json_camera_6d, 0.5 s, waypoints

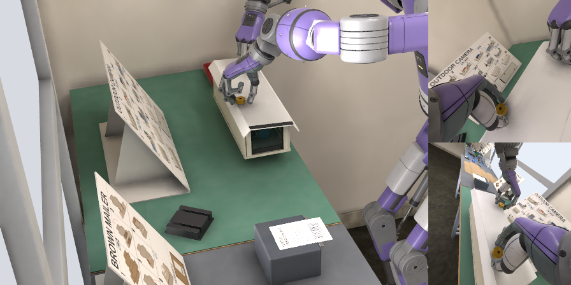R 112 -227 1917, 7 84 53, -45 50 -74, 29, tips 15 25 124, 23 69 126, 6 69 126, -10 40 63. L 69 -113 1745, 7 85 53, 97 7 -23, 29, tips 15 -25 124, 24 -69 126, 6 -69 125, -10 -40 65. Base. Camera 959, -6 -85 -53
{"right": {"position": [0.112, -0.227, 1.917], "rotation": [0.889, 0.190, -0.416, -0.452, 0.505, -0.736], "gripper": 0.029, "thumb": [0.015, 0.025, 0.124], "index": [0.023, 0.069, 0.126], "middle": [0.006, 0.069, 0.126], "ring": [-0.010, 0.040, 0.063]}, "left": {"position": [0.069, -0.113, 1.745], "rotation": [0.236, -0.528, 0.816, 0.970, 0.070, -0.234], "gripper": 0.029, "thumb": [0.015, -0.025, 0.124], "index": [0.024, -0.069, 0.126], "middle": [0.006, -0.069, 0.125], "ring": [-0.010, -0.040, 0.065]}, "base": [0.000, 0.000, 0.000]}

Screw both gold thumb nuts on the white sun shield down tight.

{"right": {"position": [0.112, -0.227, 1.917], "rotation": [0.819, -0.349, 0.456, 0.571, 0.405, -0.715], "gripper": 0.029, "thumb": [0.014, 0.025, 0.124], "index": [0.023, 0.069, 0.126], "middle": [0.006, 0.069, 0.126], "ring": [-0.010, 0.040, 0.066]}, "left": {"position": [0.067, -0.114, 1.744], "rotation": [-0.744, -0.314, 0.590, 0.665, -0.434, 0.608], "gripper": 0.029, "thumb": [0.015, -0.025, 0.124], "index": [0.024, -0.069, 0.125], "middle": [0.006, -0.068, 0.125], "ring": [-0.010, -0.040, 0.066]}, "base": [0.000, 0.000, 0.000]}
